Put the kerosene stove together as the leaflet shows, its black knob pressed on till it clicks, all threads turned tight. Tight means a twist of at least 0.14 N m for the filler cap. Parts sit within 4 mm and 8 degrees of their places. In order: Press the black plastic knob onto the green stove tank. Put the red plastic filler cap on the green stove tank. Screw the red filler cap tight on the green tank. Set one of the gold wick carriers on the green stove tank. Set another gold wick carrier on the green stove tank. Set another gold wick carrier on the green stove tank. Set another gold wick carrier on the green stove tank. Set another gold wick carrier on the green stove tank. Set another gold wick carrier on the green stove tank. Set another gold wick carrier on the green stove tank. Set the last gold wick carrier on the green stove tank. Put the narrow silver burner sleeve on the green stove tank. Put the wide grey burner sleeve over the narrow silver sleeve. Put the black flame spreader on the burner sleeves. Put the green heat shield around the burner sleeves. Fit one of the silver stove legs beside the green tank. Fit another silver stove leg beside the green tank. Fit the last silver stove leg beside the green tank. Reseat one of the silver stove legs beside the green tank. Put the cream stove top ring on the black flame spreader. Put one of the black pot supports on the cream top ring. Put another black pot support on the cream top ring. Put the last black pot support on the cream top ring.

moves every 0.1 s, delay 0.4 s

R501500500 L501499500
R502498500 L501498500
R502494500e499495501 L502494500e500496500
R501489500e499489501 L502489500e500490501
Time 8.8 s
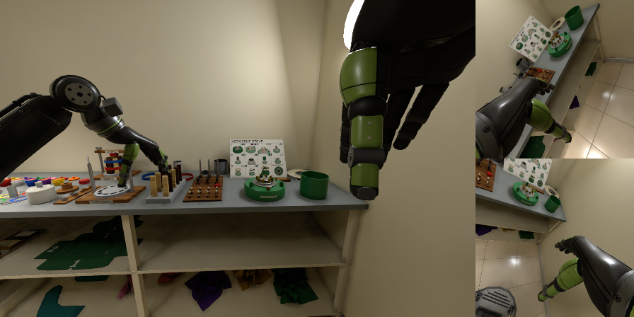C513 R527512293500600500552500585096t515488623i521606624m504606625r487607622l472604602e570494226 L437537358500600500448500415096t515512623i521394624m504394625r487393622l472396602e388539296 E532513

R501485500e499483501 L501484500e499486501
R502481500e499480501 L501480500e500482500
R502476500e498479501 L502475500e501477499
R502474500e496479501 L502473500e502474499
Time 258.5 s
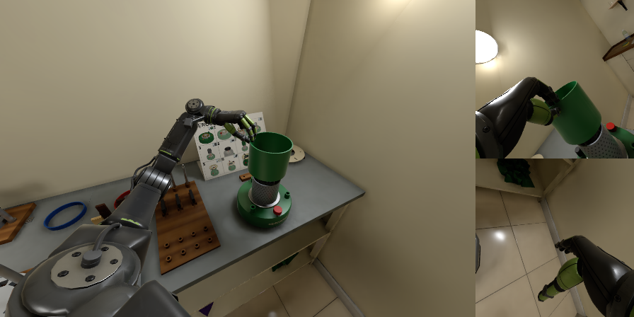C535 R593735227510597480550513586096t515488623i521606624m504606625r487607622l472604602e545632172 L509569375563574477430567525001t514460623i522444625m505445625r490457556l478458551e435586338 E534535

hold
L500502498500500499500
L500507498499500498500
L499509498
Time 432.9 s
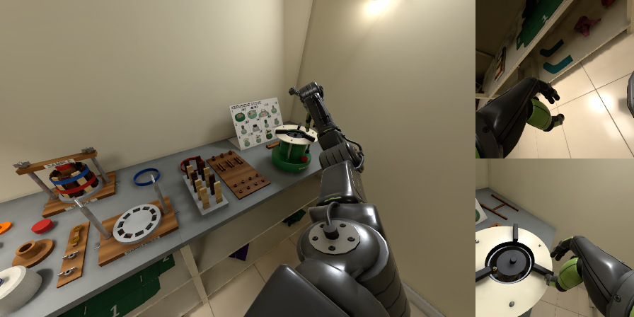C535 R588583432505599514587489547038t515520624i524573626m507573625r490540563l478540557e571568342 L405734208494597478567487426030t515476624i523431625m506431625r490460566l479461559e465633164 E454535

R489492473501500499500
R491507473494499509500
R494517475490498518500
R496522479488498522500
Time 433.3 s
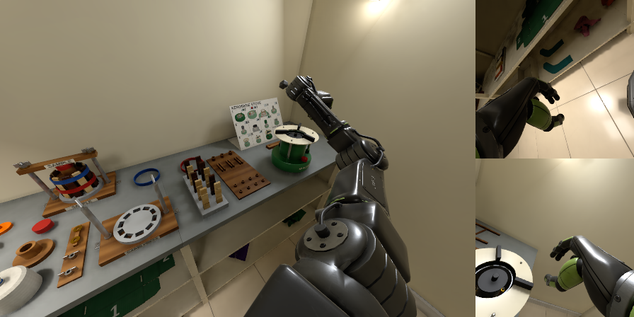C535 R585561423538587531579452538038t515520624i524573626m507573625r490540566l479539559e580563337 L406734208494597478567487426030t515476624i523431625m506431625r490460566l479461559e465633165 E454535

R497523484487498523500
R498520489488497520500
R498515492491498515500
R498507495496499508500
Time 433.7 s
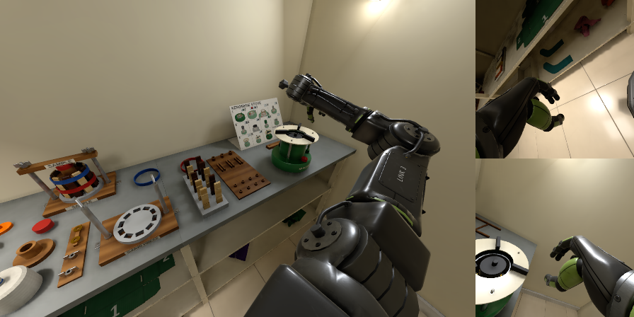C535 R581564412529592526583462542038t515520624i523573626m507573625r490540566l478539560e589547328 L406734208494597478567487426030t515476624i523431625m506431625r490460566l479461559e465633165 E454535

hold
hold
hold
hold
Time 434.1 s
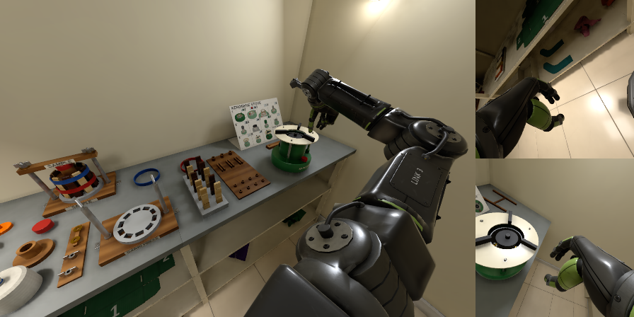C535 R579573406500599511588494548038t515520624i523573626m507573625r490540566l478539560e593545323 L405734208494597478567487426030t515476624i523431625m506431625r490460566l479461559e464633165 E454535

hold
hold
R499500500
hold
hold
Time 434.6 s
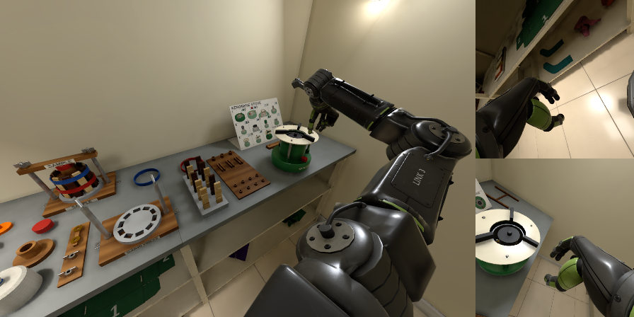C535 R579574406498599510588497548038t515520624i523573626m507573625r490540566l478539560e593545322 L405734208494597478567487426030t515476624i523431625m506431625r490460566l479461559e464633165 E454535

hold
hold
hold
hold
hold
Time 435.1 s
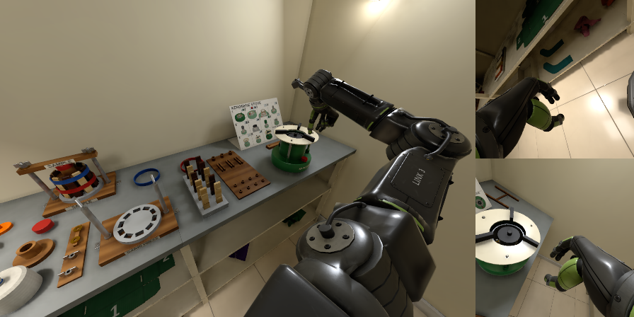C535 R579574406498599510588497548038t515520624i523573626m507573625r490540566l478539560e593545322 L405734208494597478567487426030t515476624i523431625m506431625r490460566l479461559e465633165 E454535

hold
hold
hold
hold
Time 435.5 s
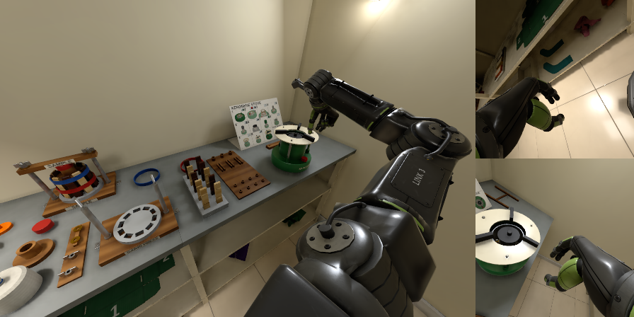C535 R579574406498599510588497548038t515520624i523573626m507573625r490540566l478539560e593545322 L405734208494597478567487426030t515476624i523431625m506431625r490460566l479461559e465633165 E454535

hold
hold
hold
hold
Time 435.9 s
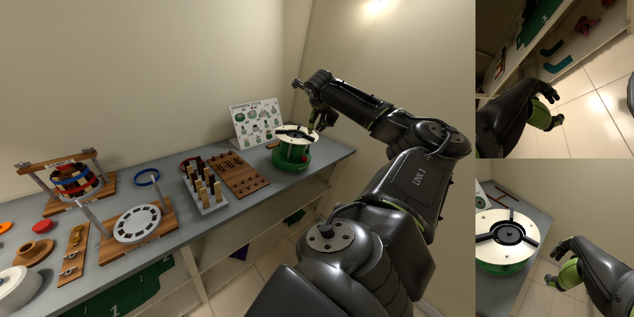C535 R579574406498599510588497548038t515520624i523573626m507573625r490540566l478539560e593545322 L405734208494597478567487426030t515476624i523431625m506431625r490460566l479461559e465633165 E454535

done
